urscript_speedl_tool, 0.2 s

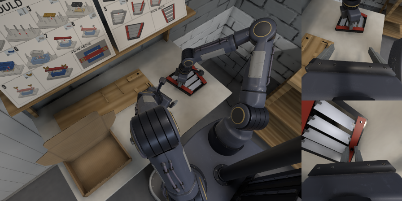R 211 897 613, 0 100 0, -27 0 -96, 16. L 105 777 459, 44 71 55, 78 0 -62, 110. Base. Camera 1755, 4 88 48, 100 -4 0

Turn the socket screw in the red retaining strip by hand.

speedl(in_tool([0.000, 0.000, 0.004, 0.00, 0.00, -0.04]), a=5) # right
rq_move(218) # right
speedl(in_tool([0.000, 0.000, 0.000, 0.00, 0.00, 0.00]), a=5) # left
rq_move(0) # left
set_base([0.000, 0.000, 0.00])
